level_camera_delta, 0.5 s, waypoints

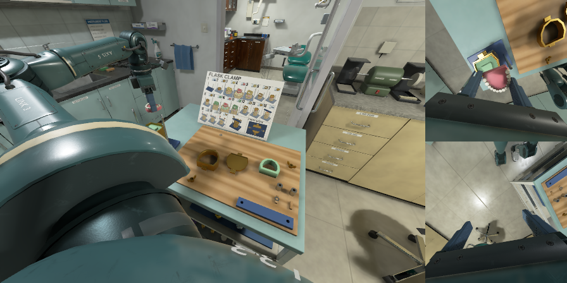R 428 189 -47, 0 100 0, -64 0 77, 110. L -242 276 550, 0 100 1, 48 0 -88, 58. Base. Head 50 40. Camera 515, 0 65 76, 100 0 0

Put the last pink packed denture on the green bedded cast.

R500500500 L463578513500490501494 B500500500
